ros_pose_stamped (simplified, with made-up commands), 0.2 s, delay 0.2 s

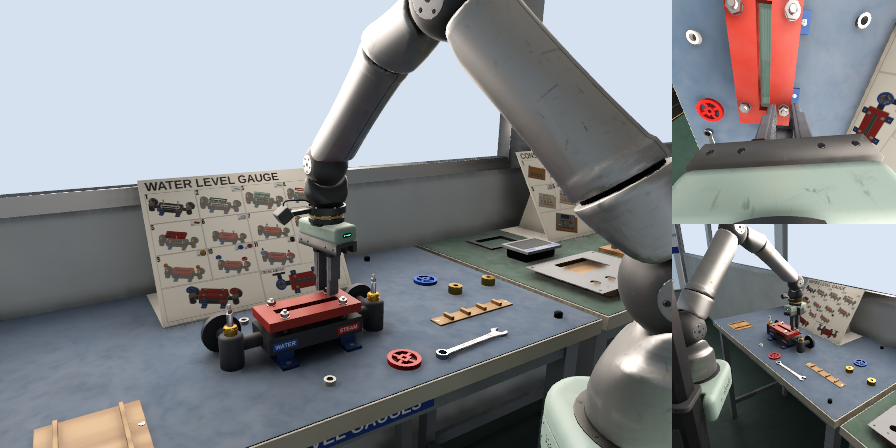R 439 -349 941, 0 0 -100, 73 -69 0, 21. Camera 321 472 1262, 12 -96 -24, -99 -12 0
pose: {position: {x: 0.4395, y: -0.3493, z: 0.9414}, orientation: {x: -0.919, y: -0.395, z: 0.000, w: 0.001}}
gripper: {position: 0.0211}

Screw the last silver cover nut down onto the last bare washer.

pose: {position: {x: 0.4393, y: -0.3495, z: 0.9419}, orientation: {x: -0.640, y: -0.768, z: 0.001, w: 0.000}}
